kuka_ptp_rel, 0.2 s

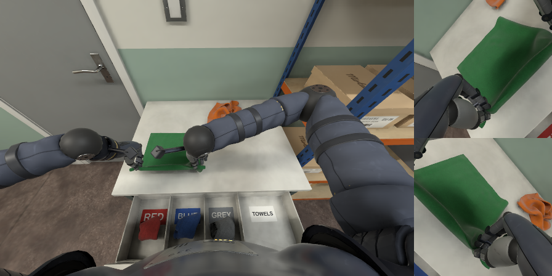R joints 86 18 -97 124 -121 89 -80, 372 18 885, -22 -4 -97, 96 14 -23, 0, tips 16 38 125, 22 53 126, 6 51 126, -12 47 121, -28 49 109. L joints 75 72 -85 137 60 -72 53, 384 230 886, -22 6 -97, -94 26 23, 0, tips 12 -39 125, 20 -52 126, 5 -52 126, -13 -47 121, -27 -49 110. Torso joints 651. Base. Head -5 52. Camera 125 -6 1356, 61 -5 -79, -9 -100 0

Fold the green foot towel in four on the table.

R: PTP_REL {A1 0.93, A2 0.52, A3 1.27, A4 -1.82, A5 2.09, A6 -0.65, A7 -2.48}
L: PTP_REL {A1 1.31, A2 -1.36, A3 1.15, A4 -2.40, A5 2.90, A6 -1.02, A7 -1.71}
